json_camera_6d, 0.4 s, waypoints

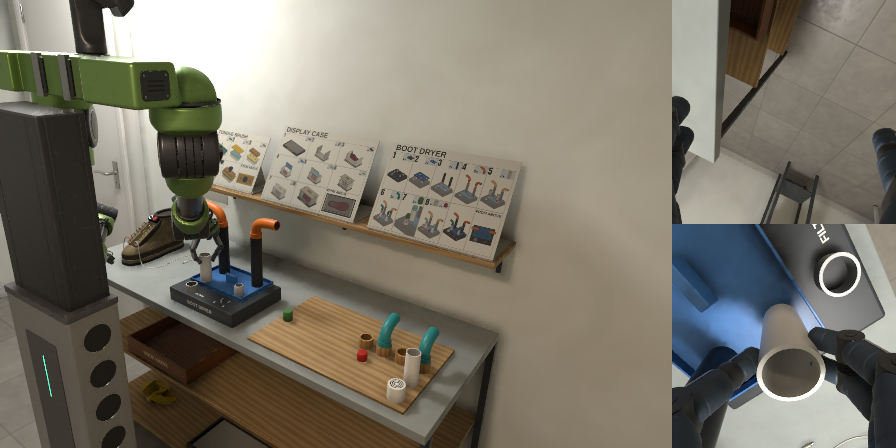R -473 125 1774, -10 95 31, -90 5 -44, 32, tips 0 -23 144, 12 25 146, -12 26 146. L -836 170 1680, -24 70 67, -36 57 -73, 126, tips 0 75 145, 12 -74 147, -12 -74 147. Base. Camera 1700, 4 -94 -35
{"right": {"position": [-0.473, 0.125, 1.774], "rotation": [0.430, 0.320, -0.844, -0.897, 0.050, -0.438], "gripper": 0.032, "thumb": [0.000, -0.023, 0.144], "index": [0.012, 0.025, 0.146], "middle": [-0.012, 0.026, 0.146]}, "left": {"position": [-0.836, 0.170, 1.680], "rotation": [0.901, 0.419, -0.118, -0.363, 0.573, -0.735], "gripper": 0.126, "thumb": [0.000, 0.075, 0.145], "index": [0.012, -0.074, 0.147], "middle": [-0.012, -0.074, 0.147]}, "base": [0.000, 0.000, 0.000]}

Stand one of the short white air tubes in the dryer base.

{"right": {"position": [-0.473, 0.131, 1.776], "rotation": [0.430, 0.321, -0.844, -0.898, 0.051, -0.438], "gripper": 0.017, "thumb": [0.000, 0.012, 0.126], "index": [0.012, -0.008, 0.132], "middle": [-0.012, -0.008, 0.131]}, "left": {"position": [-0.836, 0.170, 1.680], "rotation": [0.900, 0.420, -0.117, -0.363, 0.574, -0.734], "gripper": 0.126, "thumb": [0.000, 0.075, 0.145], "index": [0.012, -0.074, 0.147], "middle": [-0.012, -0.074, 0.147]}, "base": [0.000, 0.000, 0.000]}
